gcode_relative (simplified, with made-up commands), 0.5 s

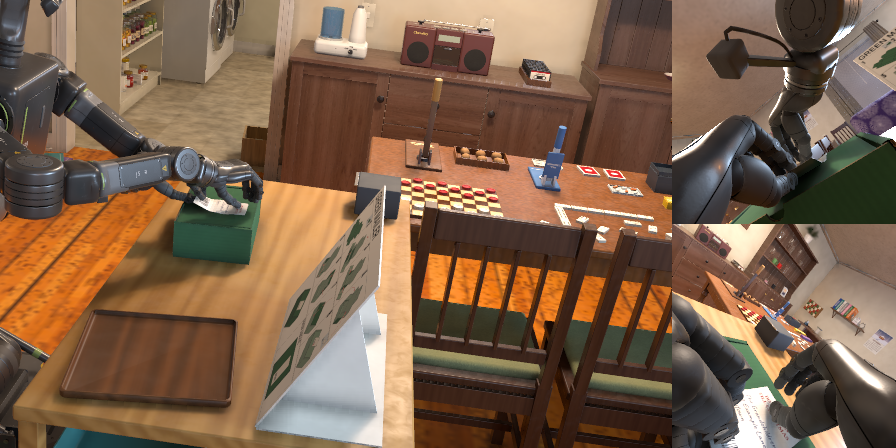R 596 -96 100, 35 36 -86, 60 62 50, 15, tips 15 34 123, 21 63 126, 4 63 125, -13 63 122, -27 66 110. L 504 -105 100, 87 2 -50, -50 -1 -87, 0, tips 16 -39 124, 21 -50 125, 4 -51 125, -12 -48 121, -27 -49 109. Base. Camera 763 -1836 779, 2 93 -38, 99 2 12

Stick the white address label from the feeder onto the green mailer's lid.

T1 G91 G1 X0.2 Y-0.2 Z-0.3 A0.0 B0.0 C0.0 S22.7
T1 M100 (thumb) 0.1 -3.4 1.2
T2 G91 G1 X0.0 Y-0.4 Z5.6 A0.0 B0.0 C0.0 S6.0
T2 M100 (thumb) -0.7 11.6 2.2
T2 M100 (index) 1.9 -10.6 2.1
T2 M100 (middle) -0.1 -7.8 0.6
T2 M100 (ring) 0.3 -7.8 0.7
T2 M100 (little) -0.3 -6.4 -0.1
